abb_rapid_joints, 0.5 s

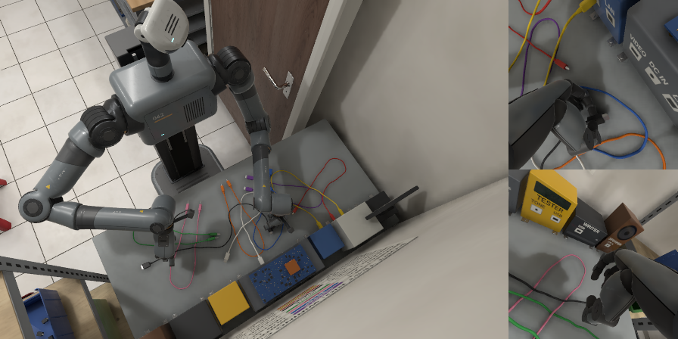R joints 22 70 -39 130 -153 91 -94, 430 -248 93, -3 -9 -100, 85 -53 2, 16, tips 17 24 108, 26 69 109, 6 44 75, -13 40 67. L joints 18 15 -25 95 22 -102 127, 538 123 14, 7 -62 -78, 6 -78 62, 0, tips 17 -34 108, 25 -55 110, 6 -45 64, -14 -43 56. Torso joints 747. Base. Camera 674 -149 1342, -26 25 -93, 53 84 7
T_ROB_R: MoveAbsJ [21.5,70.3,-39.1,129.7,-152.6,91.4,-93.8], vmax, fine, tool0;
T_ROB_R: g_MoveTo 15.9;
T_ROB_R: Set_thumb [17.4,23.9,107.6];
T_ROB_R: Set_index [26.0,69.1,109.4];
T_ROB_R: Set_middle [5.6,43.6,74.7];
T_ROB_R: Set_ring [-13.1,39.9,66.8];
T_ROB_L: MoveAbsJ [17.7,14.5,-25.3,94.8,21.9,-101.8,126.9], vmax, fine, tool0;
T_ROB_L: g_MoveTo 0.0;
T_ROB_L: Set_thumb [17.0,-34.1,107.8];
T_ROB_L: Set_index [24.6,-54.8,109.6];
T_ROB_L: Set_middle [5.6,-44.7,63.5];
T_ROB_L: Set_ring [-13.5,-42.5,56.4];
Set_torso [747.5];
Set_base [0.0,0.0,0.0];

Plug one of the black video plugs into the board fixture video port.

T_ROB_R: MoveAbsJ [21.5,70.4,-39.0,129.7,-152.5,91.4,-93.8], vmax, fine, tool0;
T_ROB_R: Set_index [26.4,69.1,109.4];
T_ROB_R: Set_ring [-13.3,39.9,66.2];
T_ROB_L: MoveAbsJ [17.7,14.7,-27.4,95.6,19.9,-102.6,127.0], vmax, fine, tool0;
T_ROB_L: g_MoveTo 0.4;
T_ROB_L: Set_thumb [22.6,-60.3,90.7];
T_ROB_L: Set_index [22.7,-31.0,88.9];
T_ROB_L: Set_middle [5.6,-44.7,63.6];
T_ROB_L: Set_ring [-13.4,-42.6,56.3];
